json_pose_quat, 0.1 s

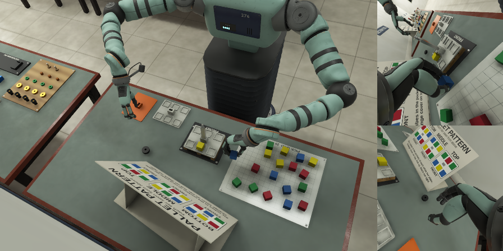R 561 -249 149, -5 14 -99, 94 34 0, 38, tips 13 14 104, 18 65 105, 3 64 105. L 547 157 67, 21 2 -98, -7 100 1, 20, tips 13 -23 104, 17 -55 105, 4 -55 105. Base. Camera 1024 313 1008, -46 -32 -83, -43 89 -11
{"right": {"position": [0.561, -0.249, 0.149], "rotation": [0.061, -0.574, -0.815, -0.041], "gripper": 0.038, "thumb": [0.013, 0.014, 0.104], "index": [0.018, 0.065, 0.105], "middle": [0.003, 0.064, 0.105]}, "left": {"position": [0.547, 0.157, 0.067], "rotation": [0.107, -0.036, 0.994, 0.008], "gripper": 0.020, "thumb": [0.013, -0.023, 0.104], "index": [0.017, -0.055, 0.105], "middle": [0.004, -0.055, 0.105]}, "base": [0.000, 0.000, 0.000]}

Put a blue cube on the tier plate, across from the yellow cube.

{"right": {"middle": [0.003, 0.065, 0.105]}, "left": {"position": [0.511, 0.121, 0.069], "rotation": [0.103, -0.023, 0.994, 0.004], "gripper": 0.005, "thumb": [0.013, -0.038, 0.099], "index": [0.018, -0.046, 0.102], "middle": [0.004, -0.048, 0.103]}}
